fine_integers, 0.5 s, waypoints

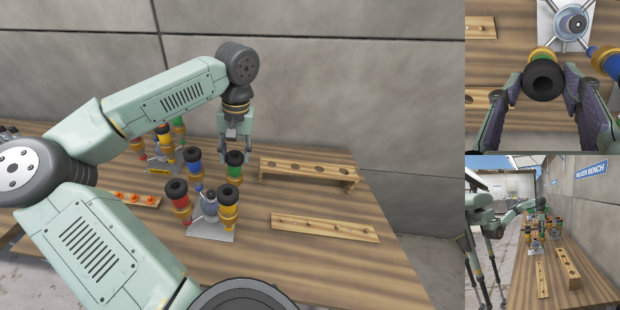R 617 57 246, 1 0 -100, 0 100 0, 52. Base. Head 8 42. Camera 239 12 591, 74 10 -67, 14 -99 0
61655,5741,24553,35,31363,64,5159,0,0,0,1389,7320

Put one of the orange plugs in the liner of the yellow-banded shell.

61660,5752,24554,35,31368,57,7578,-3,-4,1,1383,7320
